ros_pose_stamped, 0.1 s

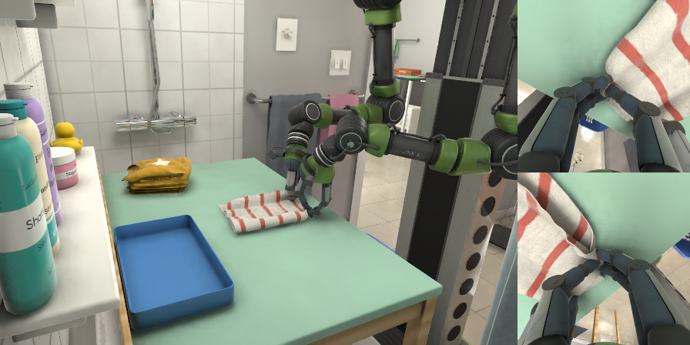R 372 -139 816, 0 3 -100, -74 -68 -2, 0, tips 0 -14 144, 12 -1 145, -12 1 145. L 378 -32 817, 1 -5 -100, 59 -80 5, 0, tips 0 11 145, 12 -3 146, -12 -2 147. Base. Camera 890 696 1238, -41 -85 -34, -91 42 3
right_pose: {position: {x: 0.3724, y: -0.1388, z: 0.8165}, orientation: {x: -0.916, y: 0.402, z: 0.006, w: 0.015}}
right_gripper: {position: 0.0000}
right_thumb: {thumb_x: 0.0000, thumb_y: -0.0145, thumb_z: 0.1442}
right_index: {index_x: 0.0115, index_y: -0.0009, index_z: 0.1454}
right_middle: {middle_x: -0.0115, middle_y: 0.0005, middle_z: 0.1452}
left_pose: {position: {x: 0.3782, y: -0.0316, z: 0.8175}, orientation: {x: 0.950, y: 0.312, z: -0.006, w: 0.027}}
left_gripper: {position: 0.0000}
left_thumb: {thumb_x: 0.0000, thumb_y: 0.0107, thumb_z: 0.1454}
left_index: {index_x: 0.0115, index_y: -0.0031, index_z: 0.1461}
left_middle: {middle_x: -0.0115, middle_y: -0.0016, middle_z: 0.1466}
base: {forward: 0.0000, left: 0.0000, turn_left: 0.000}

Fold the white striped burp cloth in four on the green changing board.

right_pose: {position: {x: 0.3725, y: -0.1394, z: 0.8149}, orientation: {x: -0.915, y: 0.402, z: 0.008, w: 0.013}}
right_thumb: {thumb_x: 0.0000, thumb_y: 0.0137, thumb_z: 0.1279}
right_index: {index_x: 0.0115, index_y: -0.0227, index_z: 0.1317}
right_middle: {middle_x: -0.0115, middle_y: -0.0200, middle_z: 0.1324}
left_pose: {position: {x: 0.3781, y: -0.0310, z: 0.8141}, orientation: {x: 0.950, y: 0.311, z: -0.007, w: 0.025}}
left_thumb: {thumb_x: 0.0000, thumb_y: -0.0203, thumb_z: 0.1254}
left_index: {index_x: 0.0115, index_y: 0.0199, index_z: 0.1321}
left_middle: {middle_x: -0.0115, middle_y: 0.0227, middle_z: 0.1320}
base: {forward: 0.0001, left: -0.0001, turn_left: 0.000}
